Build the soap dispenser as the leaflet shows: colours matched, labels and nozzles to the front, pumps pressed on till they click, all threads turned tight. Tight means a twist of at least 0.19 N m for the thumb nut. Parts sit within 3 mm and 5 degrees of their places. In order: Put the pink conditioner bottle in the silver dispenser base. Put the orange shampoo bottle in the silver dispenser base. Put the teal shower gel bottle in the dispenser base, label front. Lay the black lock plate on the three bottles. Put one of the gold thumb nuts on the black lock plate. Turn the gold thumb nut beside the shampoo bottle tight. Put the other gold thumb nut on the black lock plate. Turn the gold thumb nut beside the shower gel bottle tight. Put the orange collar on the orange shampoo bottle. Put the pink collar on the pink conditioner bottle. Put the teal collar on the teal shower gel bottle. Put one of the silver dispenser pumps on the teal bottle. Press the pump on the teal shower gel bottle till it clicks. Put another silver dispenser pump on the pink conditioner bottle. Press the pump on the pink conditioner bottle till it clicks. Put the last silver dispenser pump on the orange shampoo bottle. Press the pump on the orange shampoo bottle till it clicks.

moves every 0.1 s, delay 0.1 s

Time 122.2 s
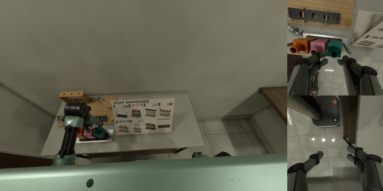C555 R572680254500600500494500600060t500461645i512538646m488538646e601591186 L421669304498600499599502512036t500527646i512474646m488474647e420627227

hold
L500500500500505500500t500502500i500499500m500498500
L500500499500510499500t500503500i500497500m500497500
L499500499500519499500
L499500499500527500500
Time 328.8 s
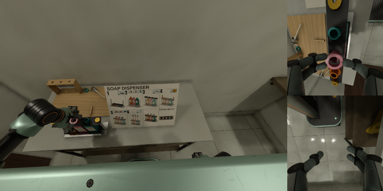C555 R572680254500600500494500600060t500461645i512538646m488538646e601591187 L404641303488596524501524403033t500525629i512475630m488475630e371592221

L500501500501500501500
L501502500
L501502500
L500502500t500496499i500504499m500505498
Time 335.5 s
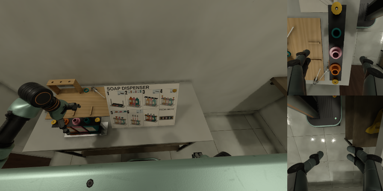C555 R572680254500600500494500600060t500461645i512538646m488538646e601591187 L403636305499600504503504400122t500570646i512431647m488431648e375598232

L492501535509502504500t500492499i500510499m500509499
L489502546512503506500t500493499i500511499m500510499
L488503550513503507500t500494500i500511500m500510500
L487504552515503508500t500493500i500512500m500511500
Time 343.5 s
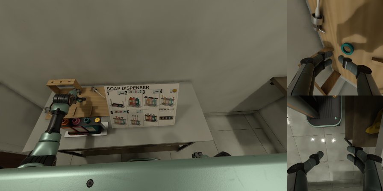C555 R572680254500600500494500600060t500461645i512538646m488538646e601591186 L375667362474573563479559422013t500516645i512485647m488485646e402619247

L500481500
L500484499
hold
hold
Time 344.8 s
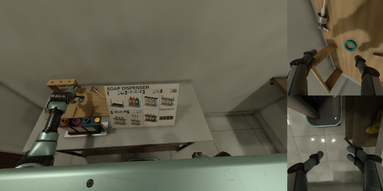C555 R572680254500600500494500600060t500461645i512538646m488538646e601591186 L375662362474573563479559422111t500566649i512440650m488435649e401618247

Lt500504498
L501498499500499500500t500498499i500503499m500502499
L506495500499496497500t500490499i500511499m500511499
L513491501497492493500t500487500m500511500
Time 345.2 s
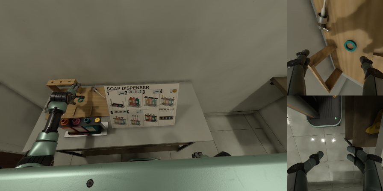C555 R572680254500600500494500600060t500461645i512538646m488538646e601591186 L375662362474573563479559422126t500573646i512428647m488428647e401618247

L523484502495486486500t500489499i500510499m500510499
L530477499493479480500t500493500i500511500m500511500
L521479486491473478500t500495500i500512500m500511500
L506484472489470478500t500495500i500513500m500512500
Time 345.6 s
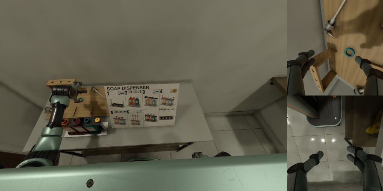C555 R572680254500600500494500600060t500461645i512538646m488538646e601591186 L383657362477581553505556417100t500559645i512442646m488442647e405618252

L489492463488470480500t500494500i500512498m500512499
L480496464487468481500t500493500i500512493m500512494
L479500482487468484500t500492500i500513487m500512489
L482500503487467485500t500491498i500512486m500512485
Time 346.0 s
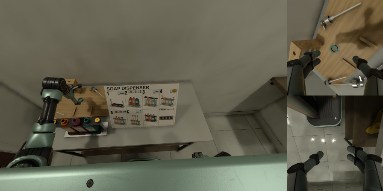C555 R572680254500600500494500600060t500461645i512538646m488538646e601591186 L382653349484594531553535423079t500553646i512458644m488457645e398614254

L488500520487470488500t500491495i500504493m500509489
L492500527488474491500t500491492i500503496m500503494
L495501526491479494500t500490488i500502498m500502498
L496500520493484495500t500489491i500501498m500500499
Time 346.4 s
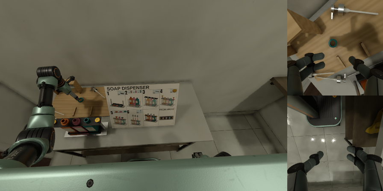C555 R572680253500600500494500600060t500461645i512538646m488538646e601591186 L376654354493599509585510449056t500542641i512468632m488469631e400606272

L497499512495489497500t500495500i500502498m500502499
L498499505t500502501i500501500m500501500
Lt500500496
L500499500501500500500t500498494
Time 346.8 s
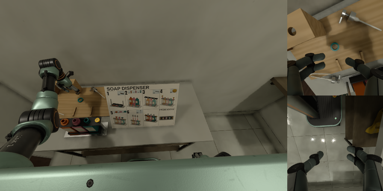C555 R572680253500600500494500600060t500461645i512538646m488538646e601591186 L375654360498600500593502464046t500534636i512470630m488470630e403597285

Lt500499498i500501500m500501500
Lt500501500i500499500m500499500
R500501499 L501501499t500500499i500501500m500501500
R500506499e500507500 L501506499t500497498i500502499m500502499e500507500
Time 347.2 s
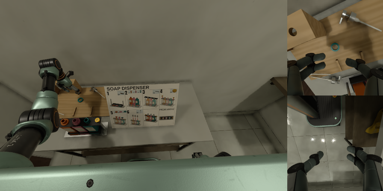C555 R572680253500600500494500600060t500461645i512538646m488538646e601591186 L375654360498600501593502464045t500533631i512471631m488471630e403597285

R500515499e501516501 L500514498t500495498i500504499m500504499e500515500
R500523500e499523500 L500522498t500500499i500499500m500499500e500522501
R500526500e495526499 L500526499t500501500m500498501e501522501
R500525499e495525499 L500525500t500501500e501521501
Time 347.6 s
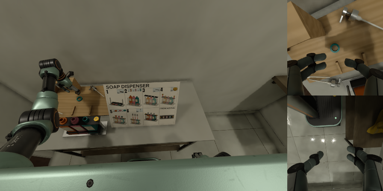C555 R572681253500600500494500600060t500461645i512538646m488538646e601591186 L375655360498600501593502464040t500530629i512473630m488473630e403597285

R500523498e498523499 L500522499e501522501
R500519499e502520501 L500518499e500521501
R501515499e507518502 L501515499e499521500
R501508499e507510502 L501507499e500513501
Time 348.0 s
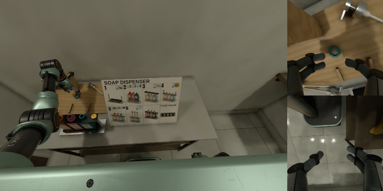C555 R572681253500600500494500600060t500461645i512538646m488538646e600592186 L375656360498600501593502464043t500531629i512470630m488470631e403597285

R500501499e503503501
hold
hold
hold
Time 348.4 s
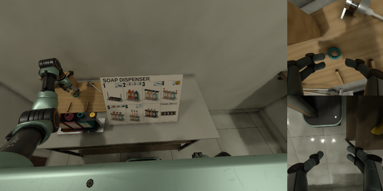C555 R572680253500600500494500600060t500461645i512538646m488538646e601591186 L375654360498600501593502464043t500531629i512470630m488470631e403597284

hold
hold
hold
L500502499
L499507500
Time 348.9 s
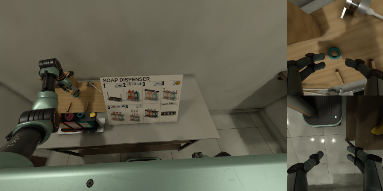C555 R572680253500600500494500600060t500461645i512538646m488538646e601591186 L375655360498600501593502464043t500531629i512470630m488470631e403597284

L499515500
L500519500499501500500
L500516499
L499511500500500500500
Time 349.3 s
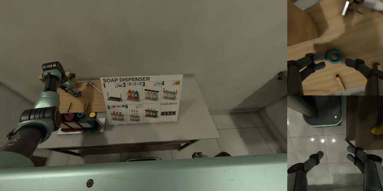C555 R572680253500600500494500600060t500461645i512538646m488538646e601591186 L375661361498600500593502463044t500531629i512470630m488470631e404597286

L499505499
hold
hold
hold
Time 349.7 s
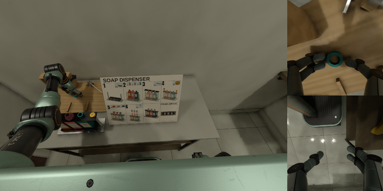C555 R572680253500600500494500600060t500461645i512538646m488538646e601591186 L375663361498600500593502464044t500531629i512470630m488470631e404596287

hold
L500501499
L500502499
L501503500
L501503500501500500500
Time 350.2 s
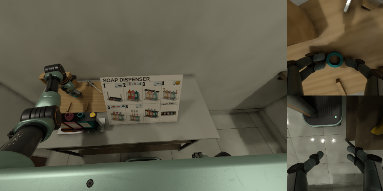C555 R572680253500600500494500600060t500461645i512538646m488538646e601591186 L375664360498600500593502464044t500531629i512470630m488470631e404596287

L501504499
L500504498
L500499499
hold
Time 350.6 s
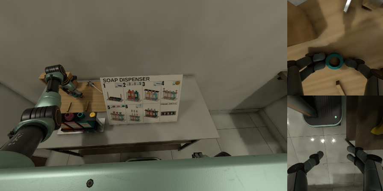C555 R572680254500600500494500600060t500461645i512538646m488538646e601591186 L375665361498600501593502464043t500531629i512470630m488470630e404596287

hold
hold
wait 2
Lt500495500i500503500m500503500
Lt500488500i500511500m500512500
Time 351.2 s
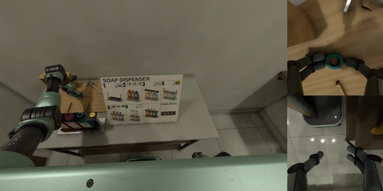C555 R572680253500600500494500600060t500461645i512538646m488538646e601591186 L375665361498600501593502464043t500531629i512470630m488470631e404596287

Lt500497500i500501500m500501500
Lt500498499i500501499m500501499
Lt500497498i500501498m500502498
L500499499
Lt500496499i500503500m500504499
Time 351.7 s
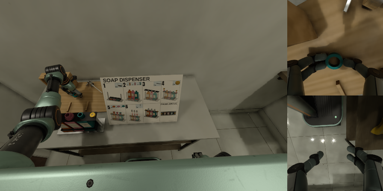C555 R572680253500600500494500600060t500461645i512538646m488538646e601591186 L375665361498600501593502464034t500525629i512474630m488473630e404596287

Li500504500
Lt500496499m500505499
hold
L500494499m500504499
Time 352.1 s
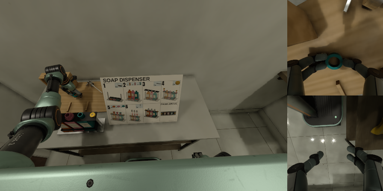C555 R572680253500600500494500600060t500461645i512538646m488538646e601591186 L375665361498600501593502464033t500525629i512475630m488474630e404596286

L500487498t500497499i500502499m500503499
L501475494500504500500
L502466488501510501500
L504463480502519502500
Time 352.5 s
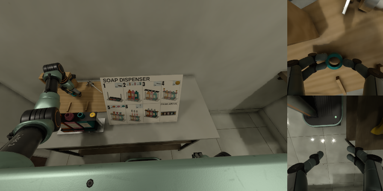C555 R572680253500600500494500600060t500461645i512538646m488538646e601591186 L375660360498600501592502462033t500525629i512475630m488474630e403598284

L505466471502526502500t500496499
L506467465502531503500i500503499m500504499
L507466463502534503500
L508464461501536502500t500495498i500504499m500505499
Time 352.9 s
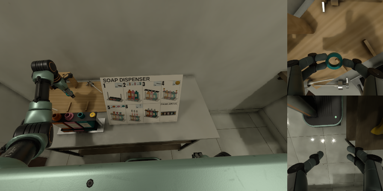C555 R572680253500600500494500600060t500461645i512538646m488538646e601591186 L377646350495600505575507434033t500525629i512475630m488474630e397605271

L508463461500537501500
L508463461498537500500
L508462460496538499500
L507464462495536498500
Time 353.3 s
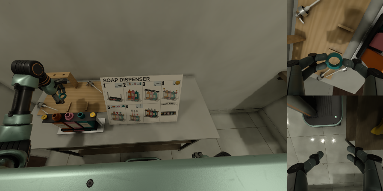C555 R572680254500600500494500600060t500461645i512538646m488538646e601591186 L380631334496600509532510406033t500525629i512475630m488474631e384603256

L507465463495534498500
L506471469495528499500
L504478478496521499500
L502487488498512499500
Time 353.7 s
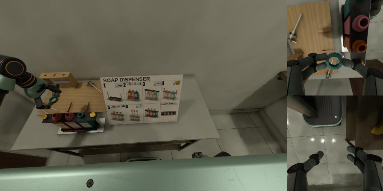C555 R572680254500600500494500600060t500461645i512538646m488538646e601591186 L383618320499600504486504401032t500524629i512475630m488474631e370589246

L501494495499505499500
hold
hold
hold
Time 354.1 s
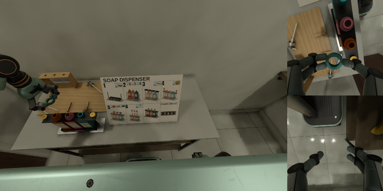C555 R572680254500600500494500600060t500461645i512538646m488538646e601591186 L384615317500600502475502403032t500524629i512475630m488474631e367584244

B498496500
B494485500
B487471499
L505497498 B481457499
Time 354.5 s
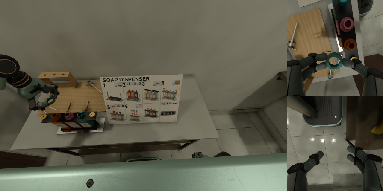C555 R573680253501600500494500600060t500461645i512538646m488538646e603591186 L384616317501600501476502403032t500524629i512475630m488474631e369584243

B478451499
B478449500
B481457499
B487470499
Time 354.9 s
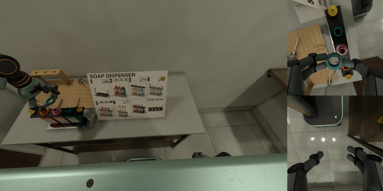C555 R572680254500600500494500600060t500461645i512538646m488538646e601590187 L384615317500600502475502403032t500524629i512475630m488474631e366584244

B493486500
hold
hold
hold
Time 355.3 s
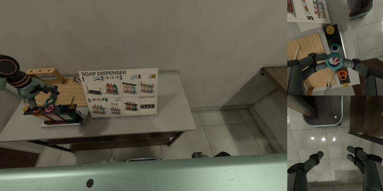C555 R571680254500600500494500600060t500461645i512538646m488538646e600591187 L383615317500600502476502403032t500524629i512475630m488474631e366584244

hold
hold
hold
hold
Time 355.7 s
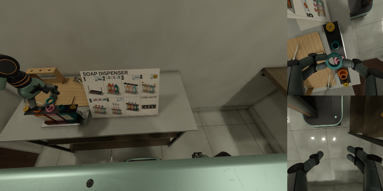C555 R572680254500600500494500600060t500461645i512538646m488538646e601591186 L384615317501600502476502403032t500524629i512475630m488474631e367584244

hold
L498510499
L498518498500499500500
L499515498
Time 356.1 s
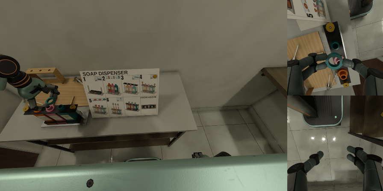C555 R572680254500600500494500600060t500461645i512538646m488538646e601591186 L384616317501600502476502403032t500524629i512475630m488474631e367585243

hold
hold
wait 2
L503499499502500502500
L505500498504500503500
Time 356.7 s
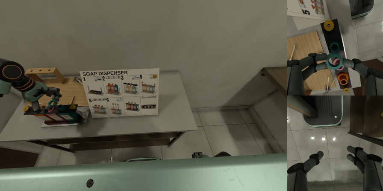C555 R572680254500600500494500600060t500461645i512538646m488538646e601591186 L383620317501600502476502403032t500524629i512475630m488474631e367585242

L509501496507500506500
L513502495509500508500
L516503494511500510500
L515504495510500509500
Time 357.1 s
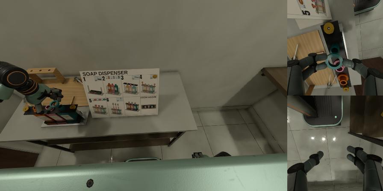C555 R572680254500600500494500600060t500461645i512538646m488538646e601591186 L386621316493599510476508403032t500524629i512475630m488474631e365581237

L511504496507500506500
L506504499504500503500
L502503500
hold
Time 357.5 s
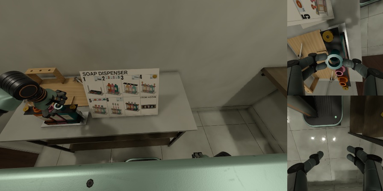C555 R572680254500600500494500600060t500461645i512538646m488538646e601591187 L390623315483596520475516404032t500524629i512475630m488474631e364581234

L500500499
hold
L500499499
hold
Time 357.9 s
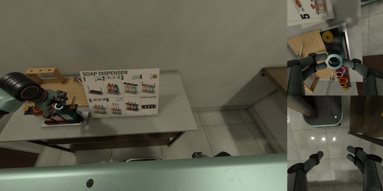C555 R572680254500600500494500600060t500461645i512538646m488538646e601591186 L390624315483596521475516405032t500524629i512475630m488474631e365581233

hold
hold
hold
L500501500
L500502500499500500500
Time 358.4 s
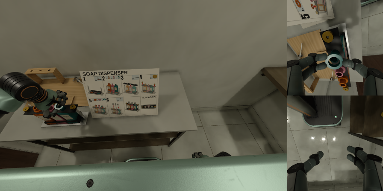C555 R572680254500600500494500600060t500461645i512538646m488538646e601591186 L390624315483596521475516405032t500524629i512475630m488474631e364581233

L500502500
L500501500
L499500500500500501500
L498499501
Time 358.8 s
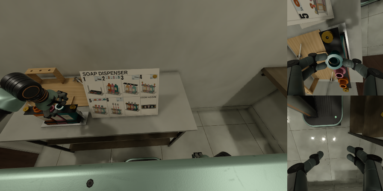C555 R572680254500600500494500600060t500461645i512538646m488538646e601591186 L390625315483597520475515404032t500524629i512475630m488474631e366584234

L499499502
L499500501499500499500
L499501500496500496500
L499500500494500494500
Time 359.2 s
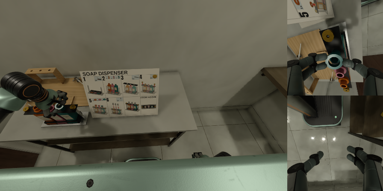C555 R572680254500600500494500600060t500461645i512538646m488538646e601591186 L389625316484597519475514404032t500524629i512475630m488474631e367585234

L500500501493500494500t500497499i500502499m500503498
L500501501494500494500
L500501500494500494500
L499501499494500495500m500504499
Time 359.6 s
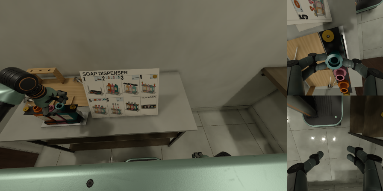C555 R572680254500600500494500600060t500461645i512538646m488538646e601591186 L389626316493599510476508403033t500525629i512475630m488474630e369589238

L500501499494500495500
L501501500495500496500
L501503500
L501504499499500499500
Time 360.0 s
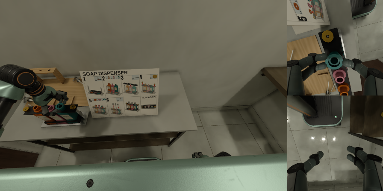C555 R572680254500600500494500600060t500461645i512538646m488538646e601591186 L390626316499600502476502403033t500525629i512475630m488474630e371592241

L500505498
L500505499
L500505500
L501504500
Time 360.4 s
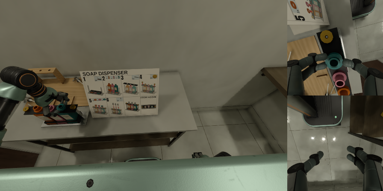C555 R572680254500600500494500600060t500461645i512538646m488538646e601591186 L390629316500600501476501403033t500525629i512475630m488474630e372594241

L501504499
L500504499
L500504499
L500503499
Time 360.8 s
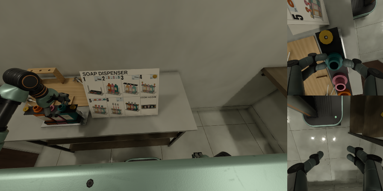C555 R572680254500600500494500600060t500461645i512538646m488538646e601591186 L389631316500600502476502403033t500525629i512475630m488474630e373595240

hold
L500499500
hold
Lt500496499
